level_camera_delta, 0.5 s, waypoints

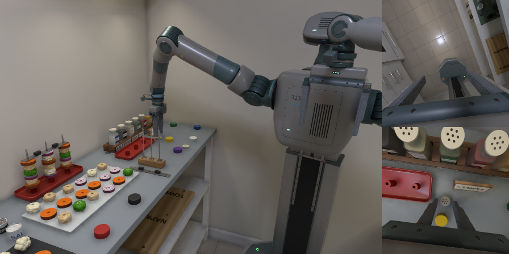R -173 526 1414, 0 100 0, 35 0 94, 49. L 395 233 718, 0 100 0, -80 0 60, 128. Base. Camera 563, 1 32 95, 100 -2 0

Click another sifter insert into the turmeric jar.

R500519500500501500500 L500500500500500500500 B500500500
